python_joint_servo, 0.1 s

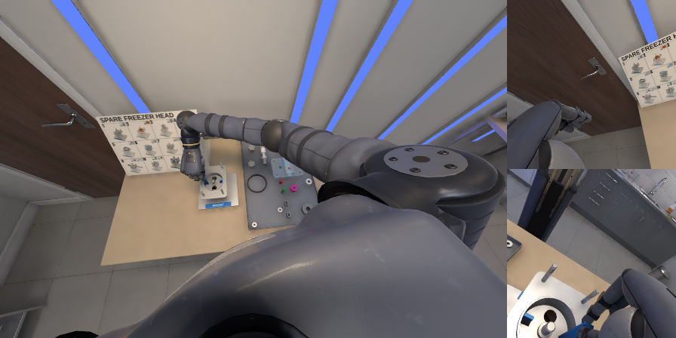R joints 54 6 -67 56 90 -96 -106, 455 11 175, -7 3 -100, -87 48 8, 0, tips 15 37 124, 16 52 126, 6 45 63, -10 42 56, -22 41 51. L joints 15 70 29 118 75 -103 18, 415 449 536, 0 0 -100, -100 0 0, 96, tips 15 12 123, 21 -106 124, 4 -106 125, -13 -107 122, -28 -104 102. Torso joints 900. Base. Head -29 62. Camera 106 -30 792, 41 -22 -89, -48 -88 0
right.servo_j([0.935, 0.097, -1.173, 0.974, 1.568, -1.670, -1.856])
right.gripper.move(0.000)
right.move_thumb(0.015, 0.037, 0.124)
right.move_index(0.016, 0.052, 0.126)
right.move_middle(0.006, 0.045, 0.063)
right.move_ring(-0.010, 0.042, 0.056)
right.move_little(-0.022, 0.041, 0.051)
left.servo_j([0.254, 1.213, 0.502, 2.066, 1.316, -1.798, 0.310])
left.gripper.move(0.096)
left.move_thumb(0.015, 0.012, 0.123)
left.move_index(0.021, -0.106, 0.124)
left.move_middle(0.004, -0.106, 0.125)
left.move_ring(-0.013, -0.107, 0.122)
left.move_little(-0.028, -0.104, 0.102)
torso.move(0.900)
base.move(0.000, 0.000, 0.000)
head.move(-0.503, 1.089)

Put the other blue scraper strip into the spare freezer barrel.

right.servo_j([0.929, 0.093, -1.176, 0.958, 1.563, -1.663, -1.871])
right.move_thumb(0.016, 0.044, 0.122)
right.move_index(0.018, 0.044, 0.123)
right.move_ring(-0.011, 0.042, 0.056)
right.move_little(-0.021, 0.041, 0.052)
